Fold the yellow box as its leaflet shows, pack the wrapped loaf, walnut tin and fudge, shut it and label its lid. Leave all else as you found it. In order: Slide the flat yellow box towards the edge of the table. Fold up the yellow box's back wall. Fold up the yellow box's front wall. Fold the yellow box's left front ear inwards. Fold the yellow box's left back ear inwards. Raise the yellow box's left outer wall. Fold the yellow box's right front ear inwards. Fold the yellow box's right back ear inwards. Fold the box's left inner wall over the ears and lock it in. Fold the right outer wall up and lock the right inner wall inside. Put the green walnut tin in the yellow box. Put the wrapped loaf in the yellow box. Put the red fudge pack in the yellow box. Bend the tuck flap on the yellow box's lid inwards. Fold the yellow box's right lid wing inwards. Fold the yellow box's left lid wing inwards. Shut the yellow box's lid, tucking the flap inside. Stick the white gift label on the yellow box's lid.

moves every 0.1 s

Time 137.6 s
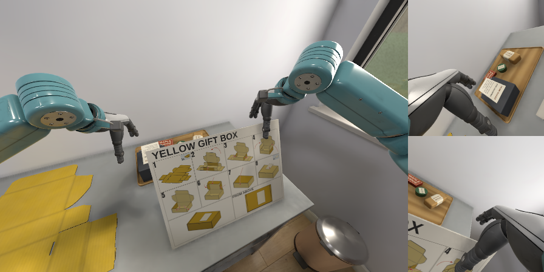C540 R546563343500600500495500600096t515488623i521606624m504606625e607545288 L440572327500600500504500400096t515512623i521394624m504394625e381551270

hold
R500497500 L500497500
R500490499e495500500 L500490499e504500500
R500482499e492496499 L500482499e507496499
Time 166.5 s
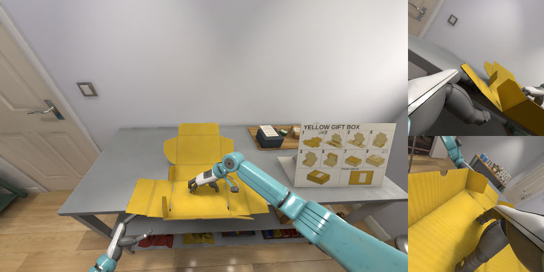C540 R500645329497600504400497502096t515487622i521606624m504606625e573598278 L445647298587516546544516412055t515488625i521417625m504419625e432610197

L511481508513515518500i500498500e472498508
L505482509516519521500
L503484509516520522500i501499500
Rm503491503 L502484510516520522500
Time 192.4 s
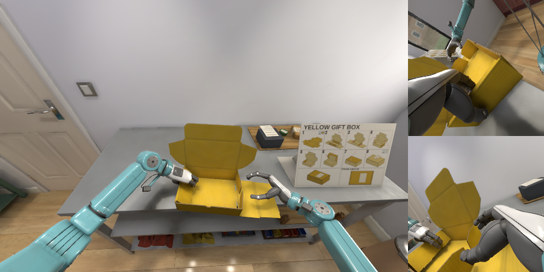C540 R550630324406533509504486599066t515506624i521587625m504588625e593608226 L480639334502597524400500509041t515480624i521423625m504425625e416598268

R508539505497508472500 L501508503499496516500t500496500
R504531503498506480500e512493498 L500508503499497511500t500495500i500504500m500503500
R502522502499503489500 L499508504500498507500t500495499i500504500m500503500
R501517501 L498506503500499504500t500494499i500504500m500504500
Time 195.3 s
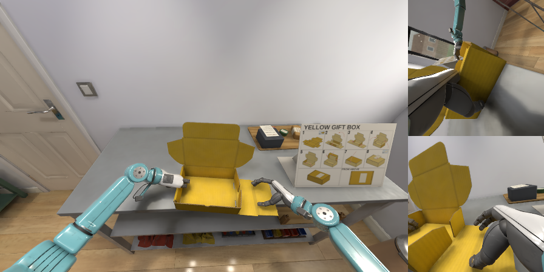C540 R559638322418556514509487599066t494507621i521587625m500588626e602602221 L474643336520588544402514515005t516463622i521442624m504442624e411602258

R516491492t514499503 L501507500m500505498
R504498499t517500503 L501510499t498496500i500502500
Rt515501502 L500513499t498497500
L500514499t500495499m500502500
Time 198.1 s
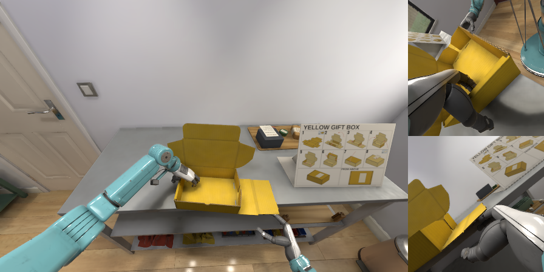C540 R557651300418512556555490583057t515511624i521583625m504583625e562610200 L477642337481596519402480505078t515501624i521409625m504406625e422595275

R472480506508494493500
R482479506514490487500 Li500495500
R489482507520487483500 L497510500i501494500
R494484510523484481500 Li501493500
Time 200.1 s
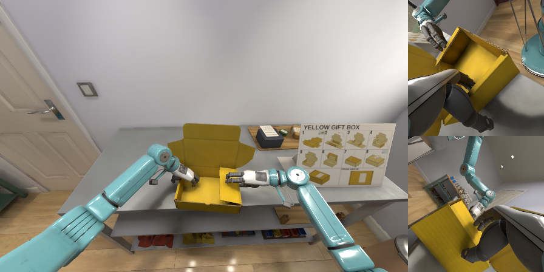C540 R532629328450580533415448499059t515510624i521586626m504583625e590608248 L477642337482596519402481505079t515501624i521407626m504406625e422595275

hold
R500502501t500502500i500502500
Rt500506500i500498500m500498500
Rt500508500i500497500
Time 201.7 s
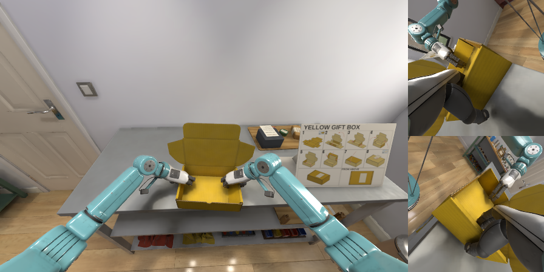C540 R535641332515597522402512512036t515524624i521576625m504574625e588603262 L476642338507592538401503511043t515483624i521425625m504424625e414599265

R502507503499501495500t500505499i500497500m500496500 L497503500508503490500t500496500i501504500m500505500
R502504502499501496500t500506499i500496500m500496500 L498503501509504490500i501504500m500505500
R502502501500501497500t500507499i500495500m500496500 L498503501507503493500t500497500i500504500m500505500
R502502500t501507499i500495500m500496500 Lt500496500i500504500m500505500
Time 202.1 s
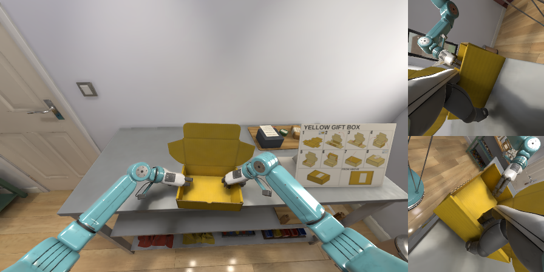C540 R535643333520596521402517513029t515528624i521572625m504571625e587603264 L475643338519586546402513516034t515479624i521429625m504430625e412602260

R504502500t501508498i500495499m500495499 Li500504500m500505500
R505502500500500501500t501509498i500494499m500493499 Lt500496500i500504500m500505500
R506503500500499503500t501510498i500493499 Lt500496500i500504500m500505500
R507503499500498506500t501510498i500493499m500493499 Lt500496500i500504500m500505500
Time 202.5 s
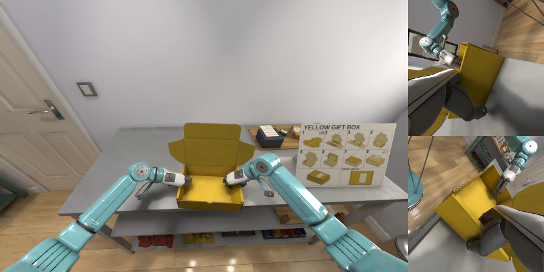C540 R537643333516596521402514512026t515530623i521571625m504570625e588603263 L475643339519586546402513516024t515475624i521434625m504437625e412602260

R509503500500498509500t501511497i500492498m500492498 Lt500496500i500504500m500505500
R510503500501498510500i500491498 Lt500496500i500504500m500505500
R510503500501498511500t501510497i500490497m501491497 Lt500496500i500499500m500500499
R509503500501498511500t501510497i500489497m501490497 Lt500496500i500499500m500500499
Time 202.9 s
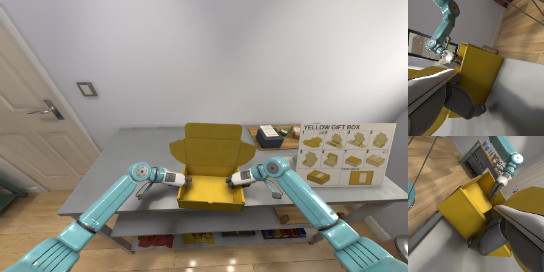C540 R539643332501597523400499509020t516535622i521570625m504570625e592603259 L475643338519586546402513516018t515470624i521436625m504437626e412602260

R509502500501498512500t501510498i500488497m501489497 Lt500496500
R508502500501497512500t501509498i499488498m500489497 Lt500496500
R507502500501498509500t500509498i499488497m500489497 Lt500496500
Rt500509497i499488496m500489496 Lt500496500
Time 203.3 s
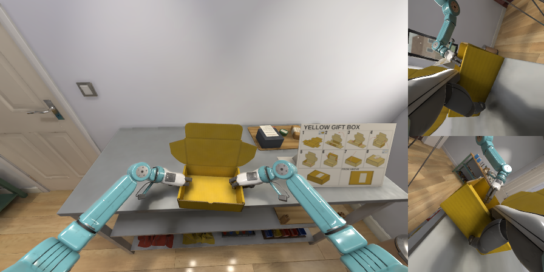C540 R540644332486596524401485505009t516541621i521565624m504565625e593603256 L475643338519587546402513516014t516465624i521435625m504436626e412602260

Rt501510497i500488496m500489496 Lt500496500
Ri500488496m500489496 Lt499496500
R501499501500500501500t501510497 Lt499496500
Rt501512495i500489496m501490496 Lt500496500
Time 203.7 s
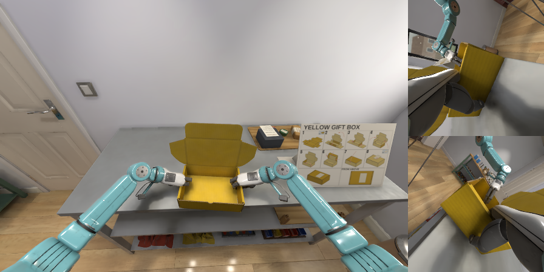C540 R541644332486596524401484505004t516542621i521561623m504562624e594603256 L475643338519587546402513516009t515461624i521435625m504437626e412602260

Rt501513495i499488496m501489496 Lt500496500
Rt501514494i499487496m501488495 Lt500498499i500503499m500502499
R501500500503500500500t501511496i499489497m500491497 Lt501494497i500505498m500504498
R501500500509500499500t500506498i500493498m500492497 L500501501t501493497i500506498
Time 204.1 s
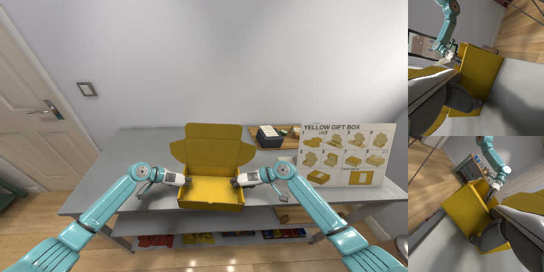C540 R540644332486595526401484504004t516542621i520561624m504562625e594603255 L475643338519587546402513516006t515458624i521437625m504437625e412602260

R500499499514501498500t500503499i500495498m500493497
R500499499516501498500t500501500i500495499 Lt501494498i499504499m500504499
R500500499515500499500t500501500i500497499
R500502499511500499500t500499500i500499499m500494497
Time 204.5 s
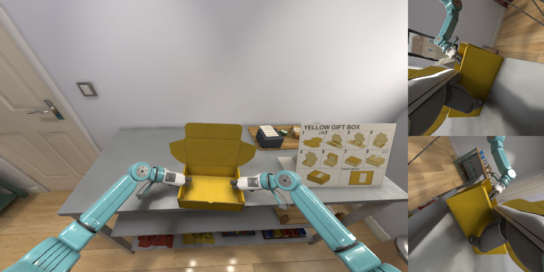C540 R540644332488588545401486502006t516540622i521561624m504561625e595605248 L475643339519587546402513516005t515458624i521437625m504437625e412602260

R501503500507500499500t500502500i500497499m500493497
R501506500t499502500i500498500
R501509500t499501500
R501511500m500494498e495504496
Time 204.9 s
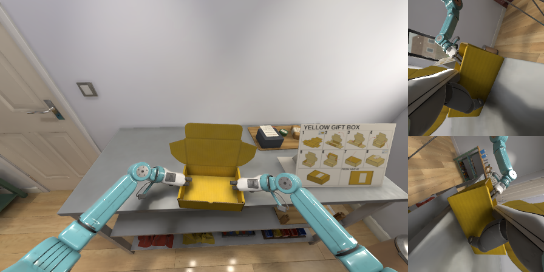C540 R540644333488587548401486502007t515539623i521561624m504560625e595605246 L476643339519587546402513516005t515458624i521437625m504437625e412602260

R501512500
Rt501504499m500497500
hold
Rm500497499
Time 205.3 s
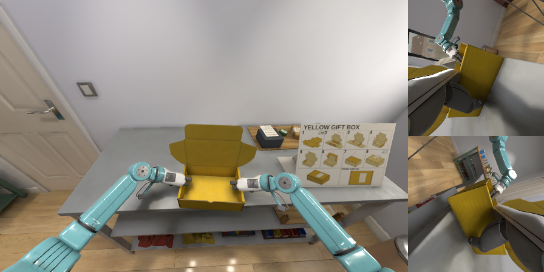C540 R540644333488587548401486502006t515539623i521560624m504560625e594606246 L476643339519587546402513516005t515458624i521437625m504437625e412602260

Rt501504499i500498500
Rt501506498i500497499m500496498 Lt500493497i500505499
R501506500501500499500t501511496i500493498m500494498 Lt501487495i500509498m500506498
R500501502500500500500t502513495m500493497 L500500501500500500500t501486494i500510497m500507497
R497500510501498500500i500493497 L497499505500498500500
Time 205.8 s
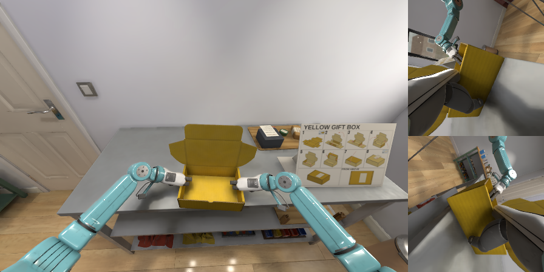C540 R540644333488588546401486502005t515540623i521560624m504560625e594606247 L475643339519587546402513516004t515458623i521438625m504438625e412602260

R494499519502496500500 L493499510500496500500
R492499524501495500500 L491499514501495500500
R492499525501495500500t501508498i500496499m500495498 L492499514501495500500
R493499524501496500500t501509497i500495499m500494498 L492499513500496500500
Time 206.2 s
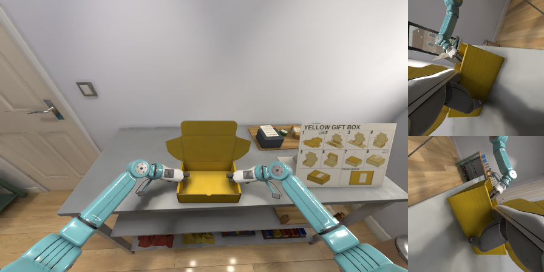C540 R537644343485587546401486494005t515540623i521560624m504560625e590604256 L472642344515587548401512509004t515458623i521438625m504438625e413601261

R493499522501496500500t501511496i499494498 L492500511500496500500
R495500515t501507497i499496499m501494498 L495500508500497500500
R498500506500499500500t501509496i500495498 L498500503
Rt501508498
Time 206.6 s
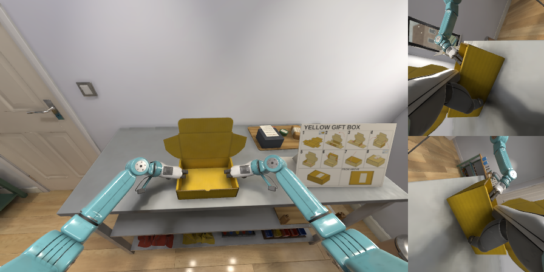C540 R535643348483588545401486491005t515540623i521560624m505560626e587603263 L470642347514587548401512506004t515458623i521438625m504438625e413600263

Rt501507498i500496499
hold
Rt501508497
hold
R501500499t501509497i500495498
L500499499
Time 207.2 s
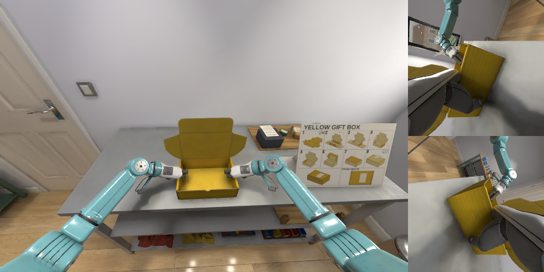C540 R535643347483587546401486491005t515540623i521560624m505560626e587603263 L470642347514587548401512506004t515458623i521438625m504438625e413600263

hold
L499500500
hold
Ri499494498m500493497
Rt501505498i500497499m500496498 Lt500492497i500505498m501504498
Rt500501500i500499500m500499500 Lt500499500i500501500m500501500
Rt500499500i500501500m500501500 Lt500501500i500499500m500499500
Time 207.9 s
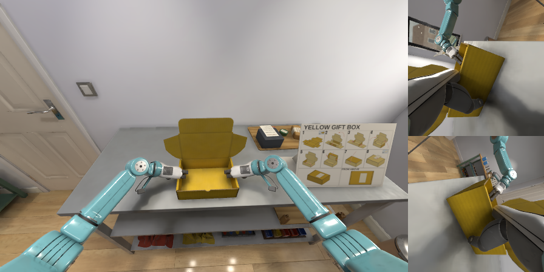C540 R535643347483587546401486491006t515539623i521560625m505561626e587603263 L470642347514587548401512506005t515458623i521437625m504438625e413600263

Rt500498500i500502500m500502500 Lt500502500i500499500m500499500
Rt500498500i500502500m500502500 Lt500502500i500498500m500498500
Rt500497500i500503500m500502500 Lt500502500i500498500m500497500
Rt500490500i500508500m500507499 Lt500512500i500491500m500492499
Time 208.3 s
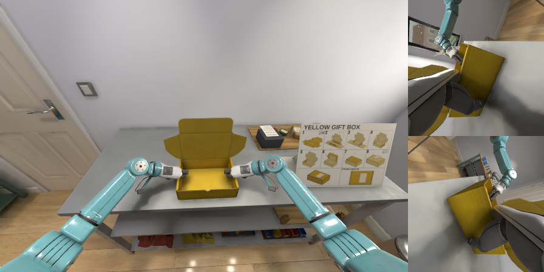C540 R535643347484587546401486491012t515537623i521563625m505563626e587603263 L470642347514587548401512506011t515461624i521434625m504435626e413600263

Rt500483501i500514501m500512499 Lt500519501i500484500m500488500
Rt500479501i500518501m500515500 Lt500522501i500481500m500484500
Rt500479501i500519500m500517500 Lt500521500i500483500m500484500
Rt500481500i500518500m500516500 Lt500514500i500492500m500490500
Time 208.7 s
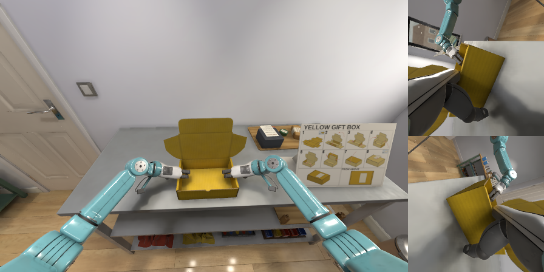C540 R535643347484587546401486491051t515516625i521583626m504580626e587603263 L470642347514587548401512506052t515483625i521414625m504418625e413600263

Ri500510500 Lt500508500i500498500m500497500
Ri500503500 Li500503500
Ri500498500
hold
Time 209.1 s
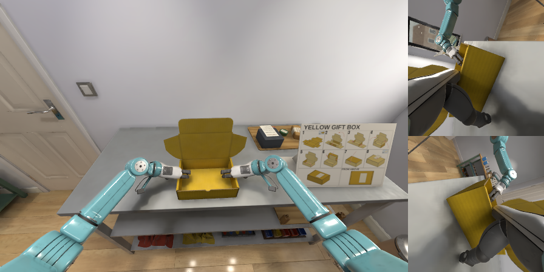C540 R535643347483587546401486491073t515503624i521591626m504590625e587603263 L470642347514587548401512506062t515491625i521414625m504415625e413600263

hold
R500495498 L500494498
R500483494 L501482494
R501472490 L500472489
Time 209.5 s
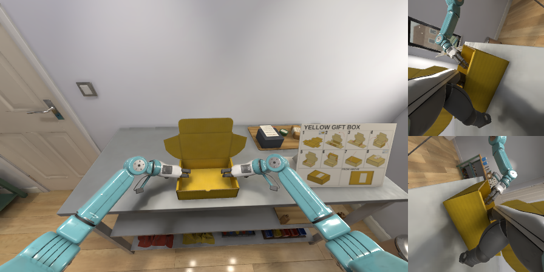C540 R535639346483587546401486491073t515503624i521591626m504590625e588602262 L470637345514587548401513506061t515491625i521414625m504415625e411600262

R501465486 L500465485
R501462484500502501500 L498462483499498498500
R502463485498506502500 L494464482497496495500
R504469488496513503500e507501490 L487472482494491490500
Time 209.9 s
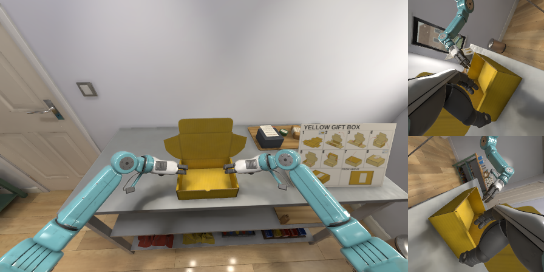C540 R536623340485588545401484498073t515503624i521591626m504590625e594601259 L468622338516587546402517501061t515491625i521414625m504415625e405598259

R507477494493522504500e501505488 L477482483490485484500
R508484498491529505500e495508487 L469490484487480479500
R509486500491532505500e491509489 L466493484486478477500
R509486500491533506500e487510492 L467494484486478477500
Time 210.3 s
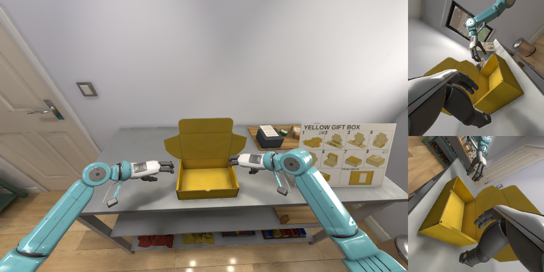C540 R540617338497592538411480540073t515503624i521591626m504590625e593604254 L456618330530588536415542468061t515491625i521414625m504415625e397600245

R509487500491533506500e483510496 L467494484487478477500
R510487501490533506500e480509500 L467494484487478477500
R510487501490533505500e477507504 L467494483486478477500
R510486501491533505500e476506508 L467494483486479477500
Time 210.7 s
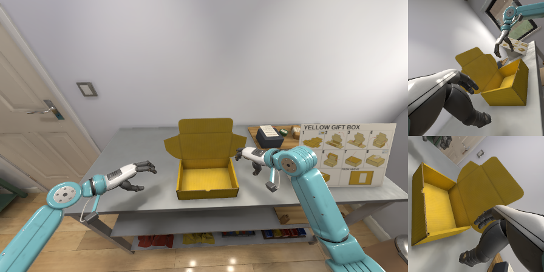C540 R545611338504597525442482579073t515503624i521591626m504590625e585608254 L443615323549581532448556435061t515491625i521414625m504415625e394601227

R510486501491532505500e476504512 L467495483486479477500
R511487501491532506500 L467495483486478477500
R511487501490533506500 L467495483486478478500
R510487500490533505500e488492523 L467495482486478478500
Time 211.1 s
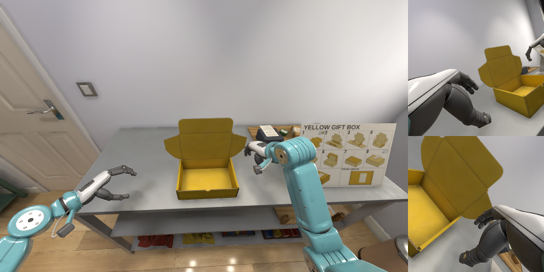C540 R549606338503600509486491599073t515503624i521591626m504590625e575608260 L429612316563569534491551414061t515491625i521414625m504415625e395600211

R510487501490532505500e493489526 L468495482487478477500
R510489501493526504500e497489522 L469495482487478477500
R505494500496514502500e499494512 L469495482486479477500
L474495485489483482500
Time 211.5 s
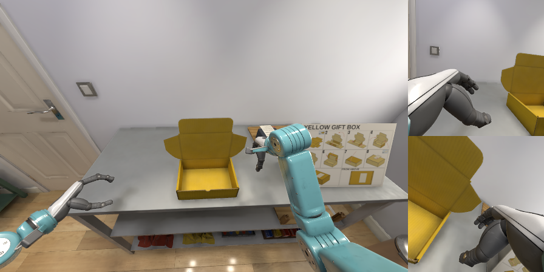C540 R552602337500600500517500599073t515503624i521591626m504590625e573604268 L416609309572554543532529410061t515491625i521414625m504415625e398597196

L486497492494491490500
L497499498498497497500
hold
hold
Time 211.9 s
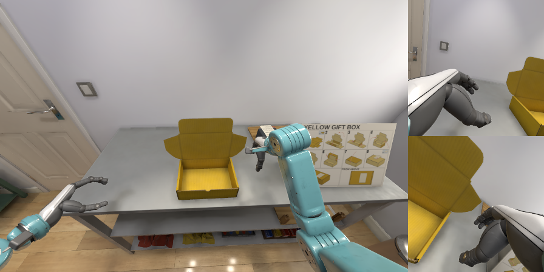C540 R552602337500600500516500599073t515503624i521591626m504590625e573604268 L414608308572552545538524411061t515491625i521414625m504415625e398596193

hold
Re516494503
R500500501e534486506
Re542480508
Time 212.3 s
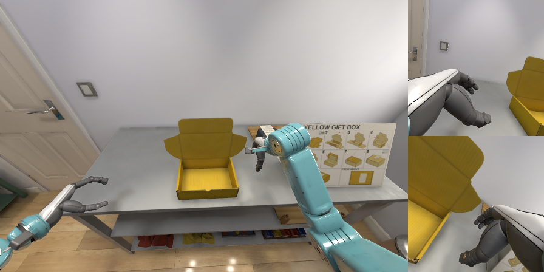C540 R552602337500600500516500599073t515503624i521591626m504590625e580602269 L414608308572552545538524411061t515491625i521414625m504415625e398596193

Re542476508
Re539473508
Re536470508
Re533468508
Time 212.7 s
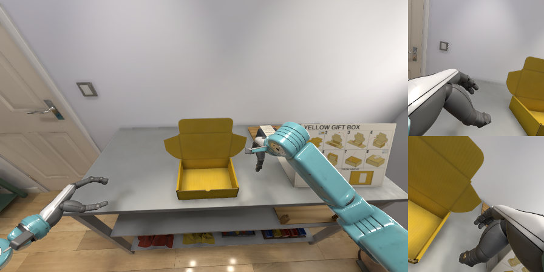C540 R552602337501600500516500599073t515503624i521591626m504590625e597591273 L414608308572552545538524411061t515491625i521414625m504415625e398596193

Re530466508
Re526465508
Re522465508
Re518465508
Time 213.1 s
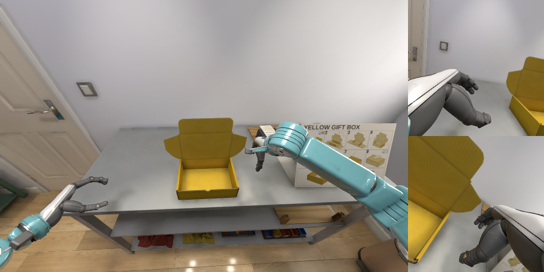C540 R552602337500600500516500599073t515503624i521591626m504590625e608576276 L414608308572552545538524411061t515491625i521414625m504415625e398596193

Re515465507
Re513465506
Re510466506
Re507468506
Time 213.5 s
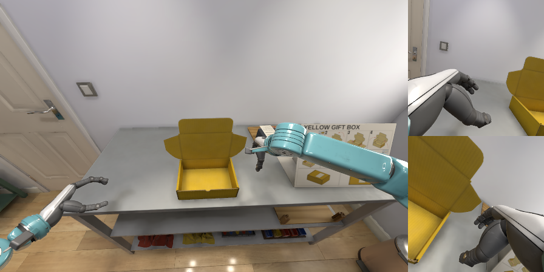C540 R552602337500600500516500599073t515503624i521591626m504590625e613562279 L414608308572552545538524411061t515491625i521414625m504415625e398596193

R499500499e505468506
Re504468505
Re501469505
Re499469505
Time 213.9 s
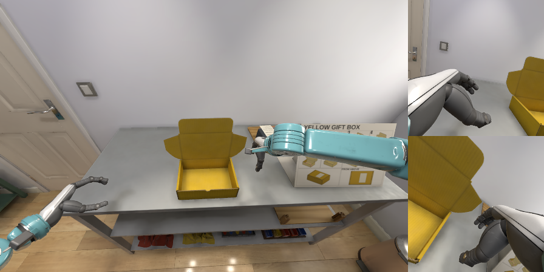C540 R552602337500600500516500599073t515503624i521591626m504590625e615548281 L414608308572552545538524411061t515491625i521414625m504415625e398596193

Re499468504
Re497468504
Re495468504
Re494475504
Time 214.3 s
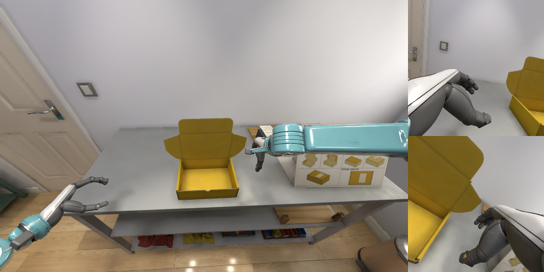C540 R552602337500600500516500599073t515503624i521591626m504590625e613535283 L414609308572552545538524411061t515491625i521414625m504415625e398596193

R501500500
hold
hold
hold
B500499500
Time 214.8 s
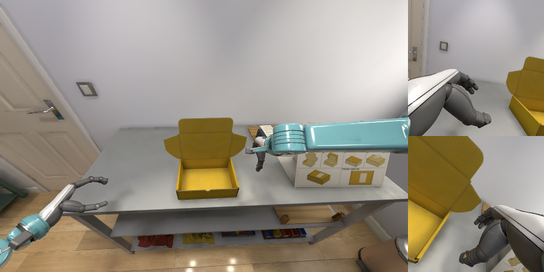C540 R552602337500600500516500599073t515503624i521591626m504590625e613532284 L414608308572552545538524411061t515491625i521414625m504415625e398596193

B501496503
L500500500 B502488509
B503479515
B504470521
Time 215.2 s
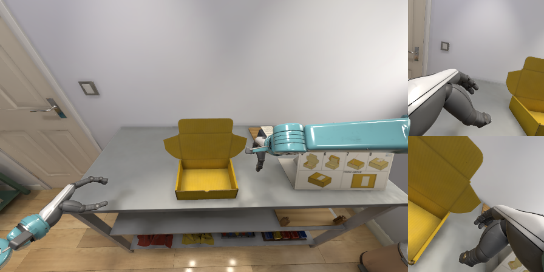C540 R552602337500600500516500599073t515503624i521591626m504590625e613532284 L414608308573552545538524411061t515491625i521414625m504415625e399596193

B506461528
B507454533
B508448537
B509443541
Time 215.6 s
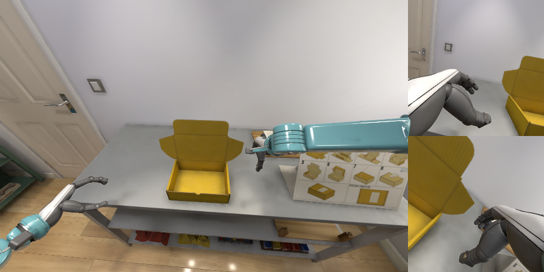C540 R552602337500600500516500599073t515503624i521591626m504590625e613532284 L414608308572552545538524411061t515491625i521414625m504415625e398596193

B510439545
B511435547
B512433548
B512433549
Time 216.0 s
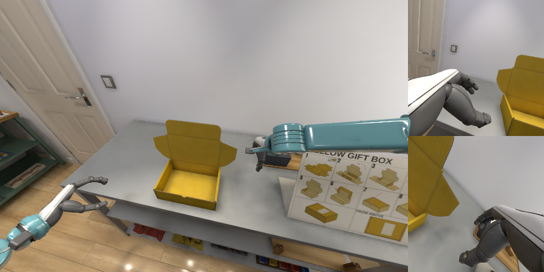C540 R552602337500600500516500599073t515503624i521591626m504590625e612532284 L414608308572552545538524411061t515491625i521414625m504415625e398596193

B512434548
B511436547
B510440544
B509444541
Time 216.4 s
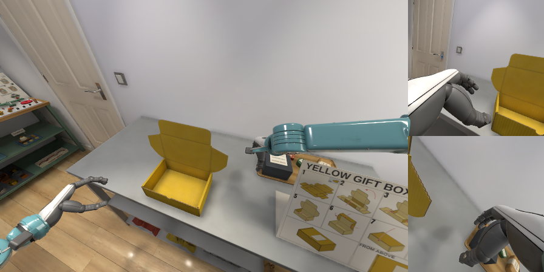C540 R552602337500600500516500599073t515503624i521591626m504590625e612532284 L414608308572552545538524411061t515491625i521414625m504415625e398596193

B508449537
B507455533
B506463527
B505471521
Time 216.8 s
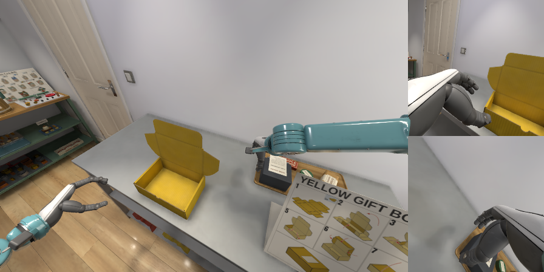C540 R552602337500600500516500599073t515503624i521591626m504590625e612532284 L414608308572552545538525411061t515491625i521414625m504415625e398596193

B503479515
B501488509
hold
hold
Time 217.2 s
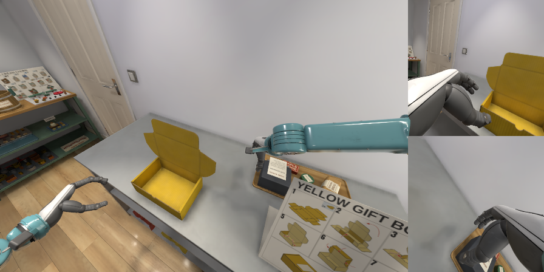C540 R552602337500600500516500599073t515503624i521591626m504590625e612532284 L414608308572552545538524411061t515491625i521414625m504415625e398596193

hold
hold
hold
R525503501500507500500
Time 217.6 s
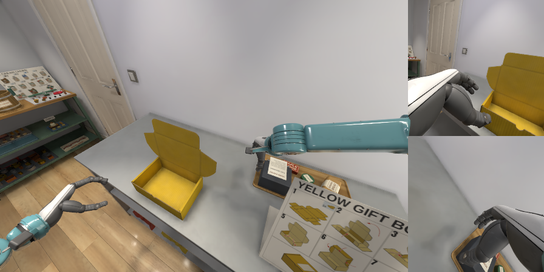C540 R552602337500600500516500599073t515503624i521591626m504590625e612532284 L414608308572552545538524411061t515491625i521414625m504415625e398596193

R549506503500515500500
R561508504499519501500
R561507504499518501500e521505473
R560507504499518500500e518502475
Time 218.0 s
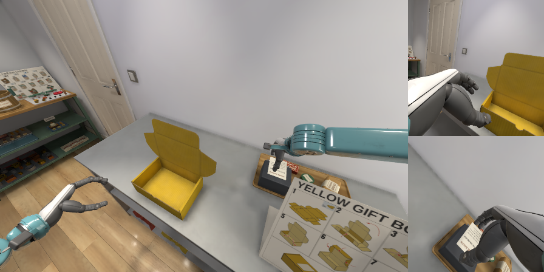C540 R575605339499600499539501592073t515503624i521591626m504590625e622535273 L414608308572552545538524411061t515491625i521414625m504415625e398596193

R560507503499518500500
R560507504500518500500
R560507504500518500500
R559508504499519500500
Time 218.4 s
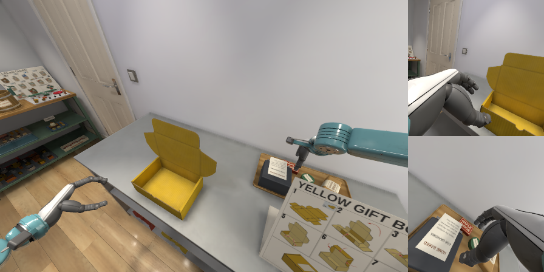C540 R600607340498600499562502579073t515503624i521591626m504590625e627537263 L414608307572552545538524411061t515491625i521414625m504415625e398595193

R557509503499518500500e504501492
R550513503500515500500
R540519502500512499500
R526529501500508499500
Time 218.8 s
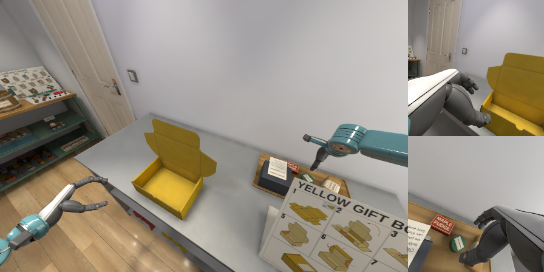C540 R621613341497600498578503563073t515503624i521591626m504590625e628539261 L414608308572552545538524411061t515491625i521414625m504415625e398596193

R513536502500504500500
R505541501
R501541500
R499527500
